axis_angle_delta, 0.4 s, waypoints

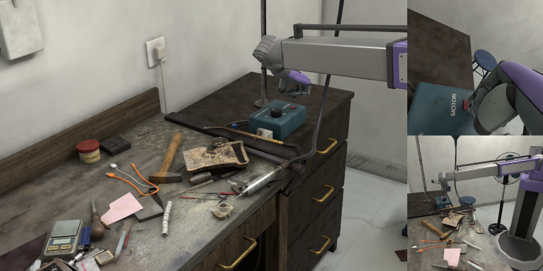R 313 -769 48, 3 -10 -99, -95 -32 0, 0, tips 23 46 82, 18 51 120, 6 36 87, -9 32 79, -20 33 73. Camera 702 592 669, -6 -88 -46, -99 11 -7

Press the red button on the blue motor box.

position: -0.1 0.1 -0.9; thumb: -0.1 -0.1 -0.2; index: 0.0 -0.1 0.0; middle: 0.0 0.0 0.0; ring: 0.0 0.0 -0.1; little: 0.1 0.0 -0.1
